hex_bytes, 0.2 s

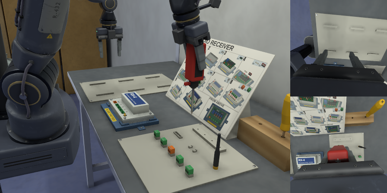R 148 195 753, 28 95 13, 40 0 -92, 42. L -158 277 1224, 0 100 0, 93 0 37, 72. Base. Camera 443, 0 37 93, 100 0 0

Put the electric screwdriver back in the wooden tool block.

9E39C788D8027F1812B5B800800800800800800589800800800
